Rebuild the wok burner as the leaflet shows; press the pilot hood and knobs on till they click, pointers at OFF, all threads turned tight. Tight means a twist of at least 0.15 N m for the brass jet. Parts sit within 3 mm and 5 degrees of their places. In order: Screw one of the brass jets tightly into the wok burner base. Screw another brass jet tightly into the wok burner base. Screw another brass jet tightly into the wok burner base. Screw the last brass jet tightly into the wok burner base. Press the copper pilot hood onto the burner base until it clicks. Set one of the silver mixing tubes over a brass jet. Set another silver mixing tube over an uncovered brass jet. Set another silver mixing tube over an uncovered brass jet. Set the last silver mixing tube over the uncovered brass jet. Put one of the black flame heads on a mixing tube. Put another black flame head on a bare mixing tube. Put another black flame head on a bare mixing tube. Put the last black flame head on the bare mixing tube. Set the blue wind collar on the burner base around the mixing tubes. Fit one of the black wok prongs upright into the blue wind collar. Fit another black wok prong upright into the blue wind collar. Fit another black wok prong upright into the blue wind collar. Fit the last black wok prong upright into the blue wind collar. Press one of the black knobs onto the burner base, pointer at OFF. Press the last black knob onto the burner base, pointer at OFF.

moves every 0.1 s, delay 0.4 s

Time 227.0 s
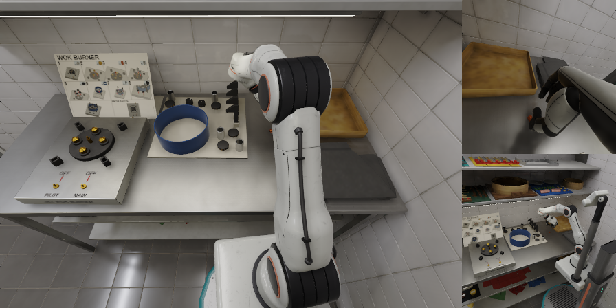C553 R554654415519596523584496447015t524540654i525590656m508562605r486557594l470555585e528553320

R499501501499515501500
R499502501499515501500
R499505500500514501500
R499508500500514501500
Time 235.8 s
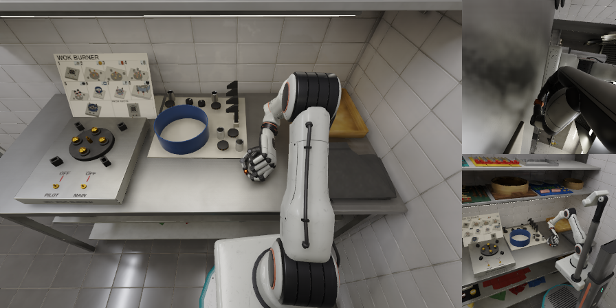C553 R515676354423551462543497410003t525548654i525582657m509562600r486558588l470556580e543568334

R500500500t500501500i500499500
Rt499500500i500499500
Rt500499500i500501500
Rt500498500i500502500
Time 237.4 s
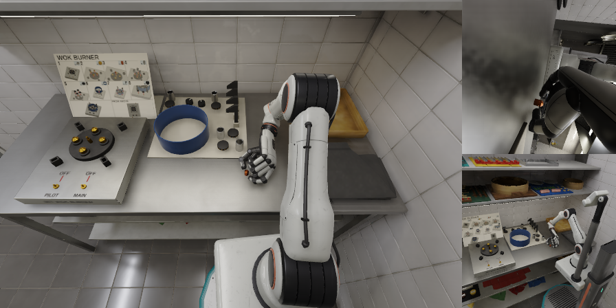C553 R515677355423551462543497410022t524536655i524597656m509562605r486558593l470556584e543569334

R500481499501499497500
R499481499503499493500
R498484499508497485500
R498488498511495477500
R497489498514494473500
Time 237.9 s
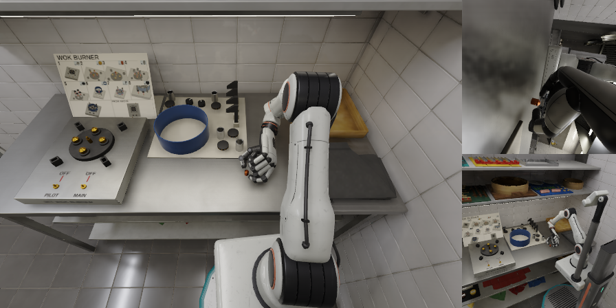C553 R515674355423551462543497410022t524537655i524597656m509562605r486558593l470556584e543567333

R497490499515494473500
R497490499516494473500
R497491498517494473500
R498491498517495475500
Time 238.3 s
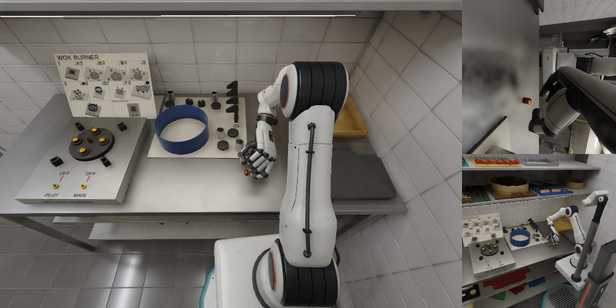C553 R515668355437570466546497411021t524537655i524597656m509562605r486558593l470556584e537556324

R498492498515495479500
R499494499511496485500
R500497499507498491500
hold
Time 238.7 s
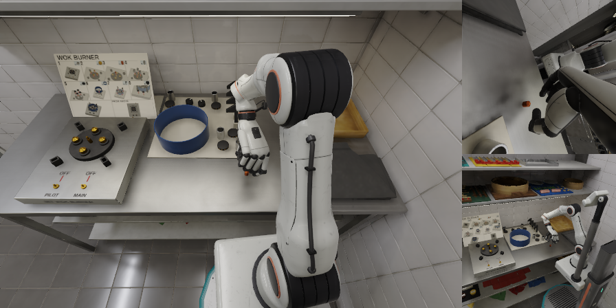C553 R516666355474595482553498415022t524537655i524597656m509562605r486558593l470556584e528545309

R501499499500500499500
hold
hold
hold
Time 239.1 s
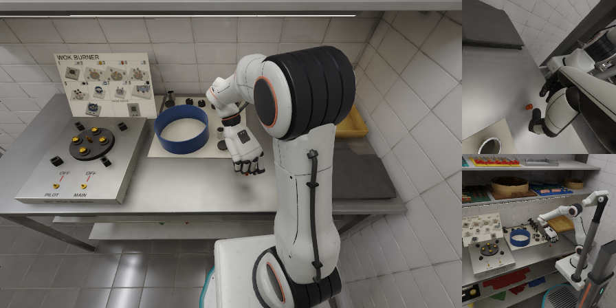C553 R517664356499600499557500418022t524537655i524597656m509562605r486558593l470556584e523541301

Rt500497505i500503506m499500506
Rt500483517i499520518m499502527
Rt500467522i502538521m497531559
Rt501457514i509541512m500576562
Rt498468503i510526501m501572538
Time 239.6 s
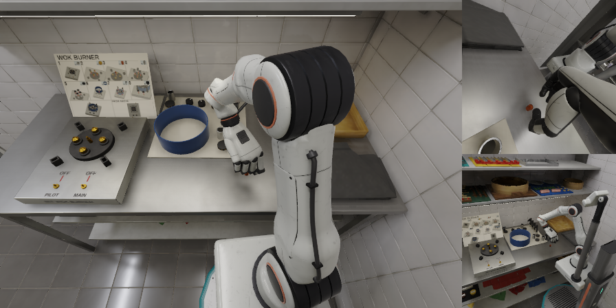C553 R517664356500600499558499418022t524537655i524597656m509562605r486558593l470556584e523541301

Ri507511498m503542509
Rt497494498m502521500
hold
hold
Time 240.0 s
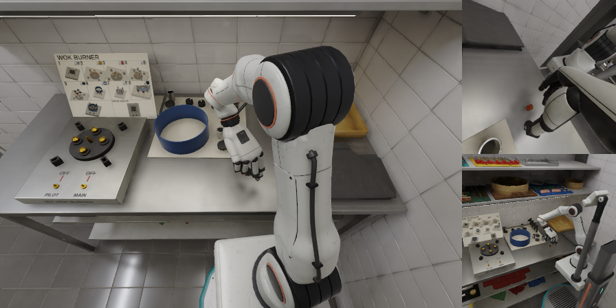C553 R517664356500600499557499418095t524501678i526638679m506596669r486558593l470556584e523541301

Rt500509501i500493501m500490499
Rt500515502i500488501
Rt500515501i500488500m500489500
Rt500512500i500490500m500490501
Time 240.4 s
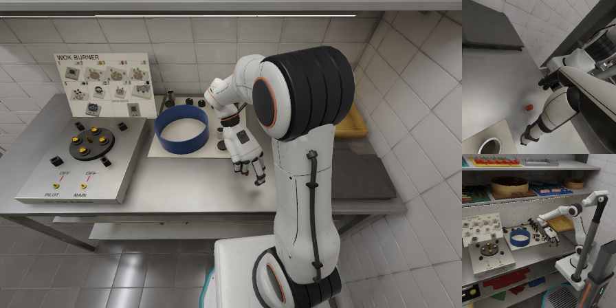C553 R517664356500600499558499418136t521485675i533648677m509647678r486558593l470556584e523541301

Rt500510500i500489500m500488501
Rt500511500i500488500m500488500
Rt500511500i501489500m500488500
Rt500510500i501489500m500488500
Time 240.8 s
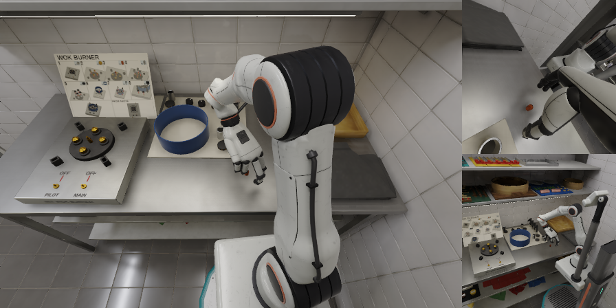C553 R517664356500600499557499418117t522499677i533636678m509637678r486558593l470556584e523541301

Rt500509500i500489500m500488500
Rt500509500i500488500m500487500
Rt500509500i500488500m500487500
Rt500509500i500488500m500487500
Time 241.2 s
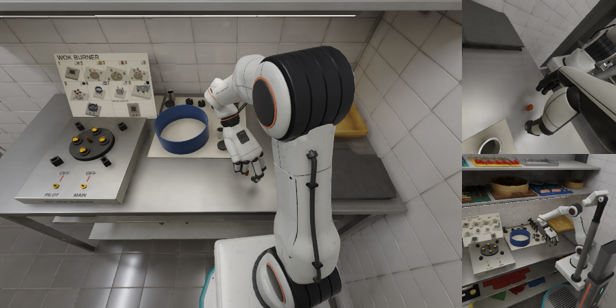C553 R517664356500600499557499418087t522513677i533621678m509622678r486558593l470556584e523541301

Rt500510500i500488500m500494500
Rt500510500i500494500m500494500
Rt500502499m500496499
Rt501512497i499492498m500491497r499500498l500500498
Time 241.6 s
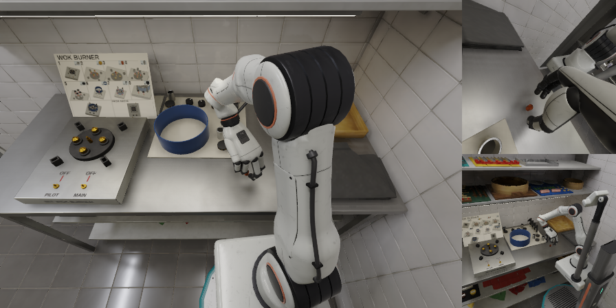C553 R517664356500600499557499418060t521524677i534606678m509605679r486558593l470556584e523541301

Rt500504500i500498500m500499500r500499501l500499500
Rt500507499i499496499m500497499r500500499l500500499
Rt499496501i500503501m500503501r500500501l500500501
Rt499498501
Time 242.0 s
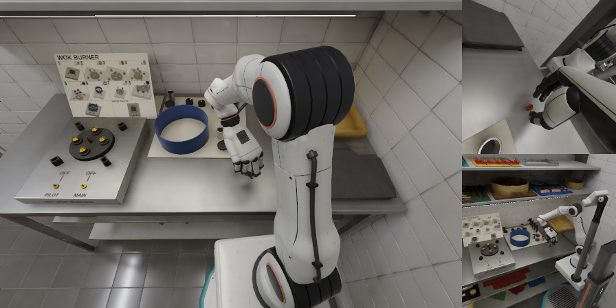C553 R517664356500600499557499418039t522535677i534596678m509595678r486558593l470556584e523541301

hold
R501499499
hold
R501498499
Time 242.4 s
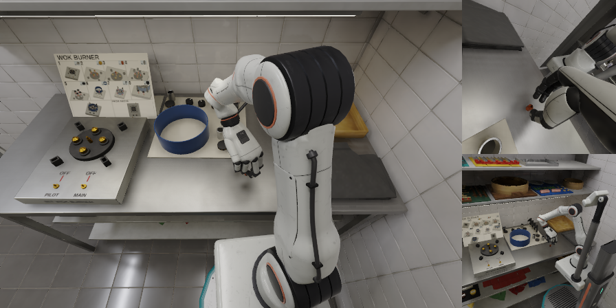C553 R517664356500600499557499418031t522540676i533592678m509592677r486557593l470556584e523541301

hold
hold
R501498500
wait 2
R501499499
R501498499
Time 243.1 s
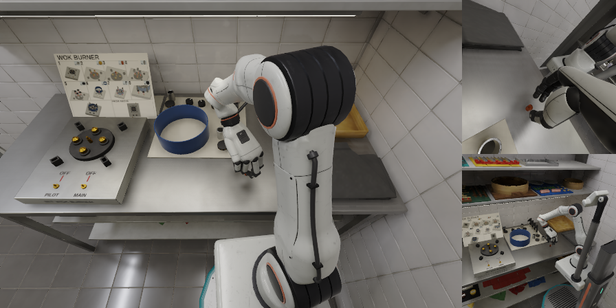C553 R517664356500600499557499418034t521539677i533594678m509594678r486557593l469556584e523541301

R501498500
hold
hold
hold
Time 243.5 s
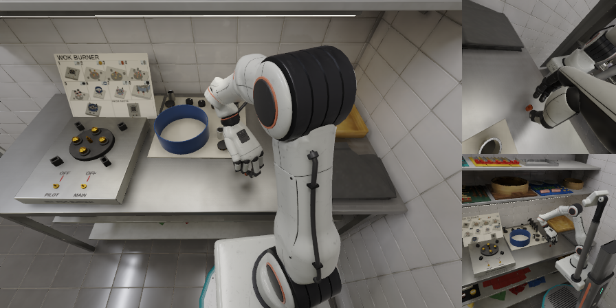C553 R517663356500600499557499418034t521539677i533594678m509594678r486557593l469556584e523541301

hold
R501500499
R501501499
R501501499
R501501500
R501501500
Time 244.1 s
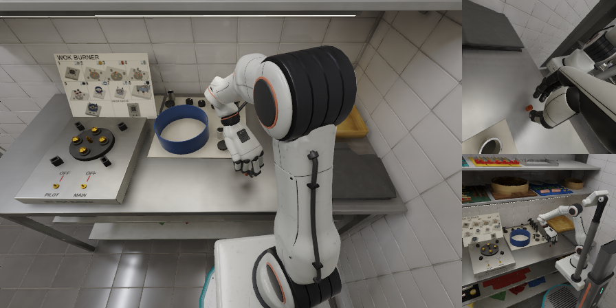C553 R517663356500600499557499418034t521539677i533594678m509594678r486557593l469556584e523541301

R501502499
hold
R501501499
R501501499
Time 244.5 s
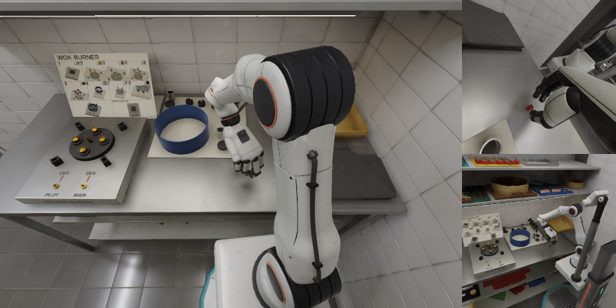C553 R517664356500600499558499418034t521539677i533594678m509594678r486557593l469556584e523541301

R501501499
hold
R500500499
R500501499
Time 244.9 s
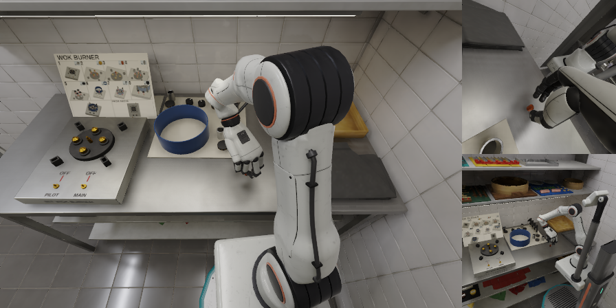C553 R517665356500600499558499418034t521539677i533594678m509594678r486557593l469556584e523541302

hold
hold
hold
hold
hold
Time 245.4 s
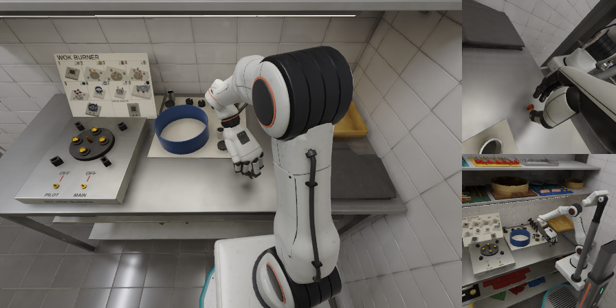C553 R517665356500600499557499418034t521539677i533594678m509594678r486557593l469556584e523542302

R501505500t500506500i500494500m500495500
R501510500500501500500
R501513499t500506500i500494500m500495500
R501514499t500505500i500494500m500495500
R501514499501500500500t500505500i500494500m500495500
R501511499t500505500i500494500m500495500
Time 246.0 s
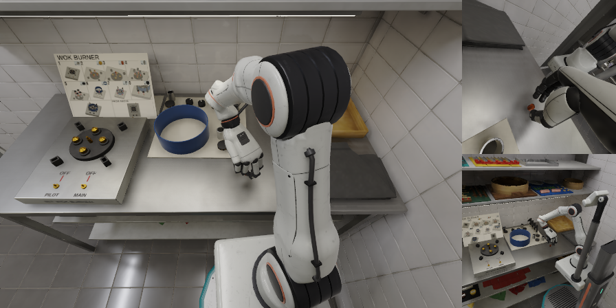C553 R517667356500600499557499418028t521542677i533590678m509591678r486557593l469556584e523542303

R501505500t500505500i500494500m500495500
Rt500500499i500498499m500495500
Rt500502499i500497499m500499500
Rt501509497i499495498m500498498r500500499l501500499
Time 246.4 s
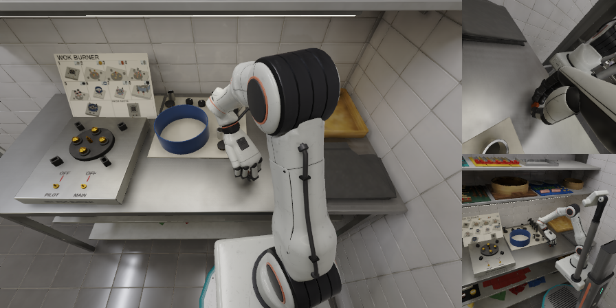C553 R517673356500600499557499418014t521548677i533583678m509585678r486557593l469556584e522544306

Rt502517495i499492498m499495497r500500496l501501496
Rt502521494i498491497m499492496
Rt502516495m499493497r500500496l501501496
Rt502514496m500493497r500500496l501501497
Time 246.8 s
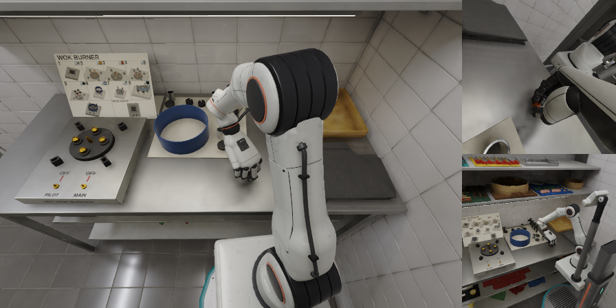C553 R517674356500600500557500418010t521549677i534580678m509581678r486557593l469556584e522544306

R501498499r500501496l501501497
R501493499r500501496l500501497
R501487499t503515495i498490496r500501496l500501497
R500481499500498500500
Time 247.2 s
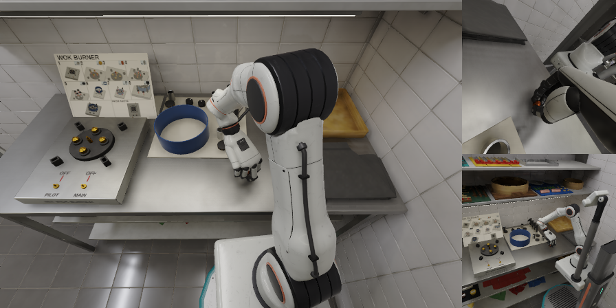C553 R518674356500600500557500418006t521553676i534580678m508581677r486557588l470557580e522544306

R500476499500496500500t503516495r499501496l500501497
R500469499500491500500t503517494m500492496l500501497
R501463499500486500500r499502498
R501461499500483499500i497490496r500502499
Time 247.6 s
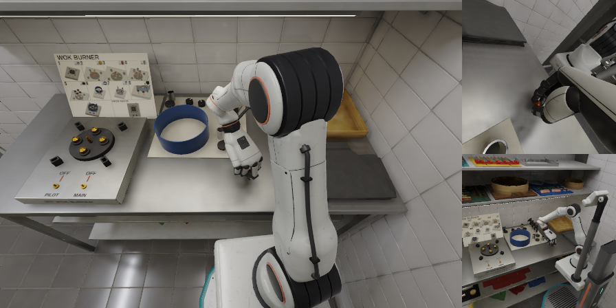C553 R518670356500600500557500418006t521553676i534579678m509581677r486558583l470558575e522543305

R501463500499482499500
R500472500499486499500
R500482500500491499500
R501492499
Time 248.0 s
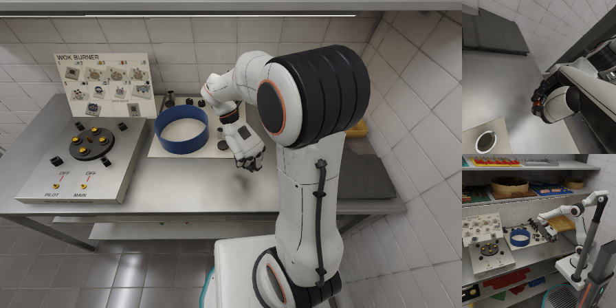C553 R518656356499600500570501428006t521553676i535579678m509581677r486560580l469559573e524539296

R501497499
hold
hold
hold
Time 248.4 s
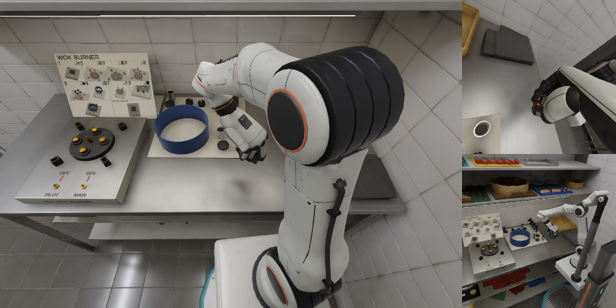C553 R518646357500600500582500442006t521553676i534579678m509581677r486560580l469559572e526536288

B500506500
B500516500
B500528500
B501539499
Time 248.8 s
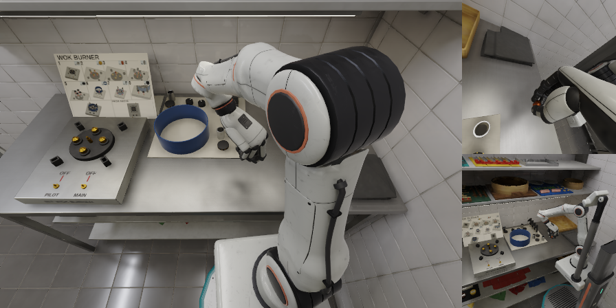C553 R518645356500600500582499442006t521553676i534579678m509581677r486560580l469559572e526536288

B501547499
B501554499
Rt504516495i497489496r499501499 B501560500
B501565500
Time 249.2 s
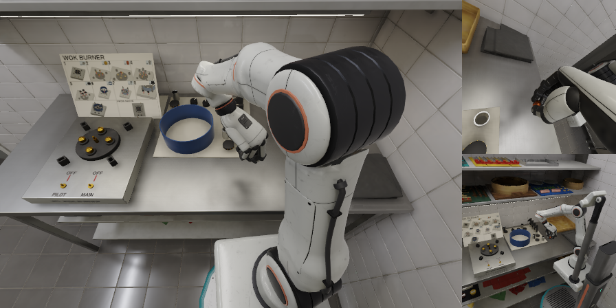C553 R517646356500600499582500442006t521553676i534579678m509581677r486560580l469559572e527536288

B501567499
B501565499
B501562499
B501557499
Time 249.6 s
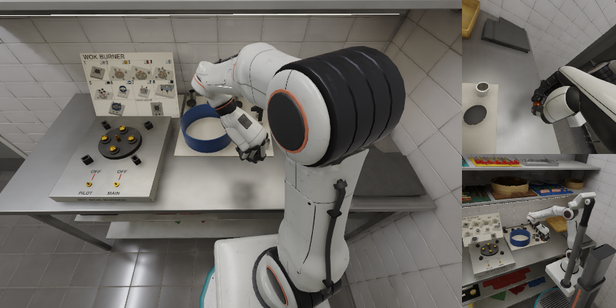C553 R517646356500600500582500442006t521553676i534579678m509581677r486561579l469559572e529536288

B501552499
B500543500
B500533500
R502499499500500501500 B500521500
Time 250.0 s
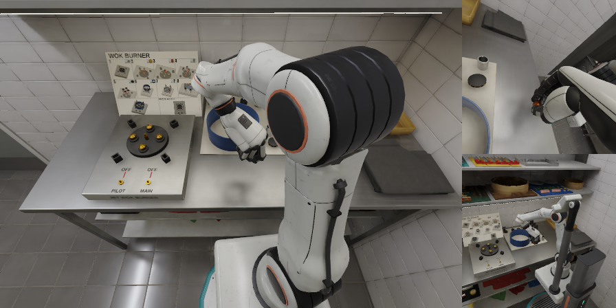C553 R518645356501600500582499442006t522553676i534580678m509581677r485561579l469559572e529536288

B500511500
hold
hold
hold
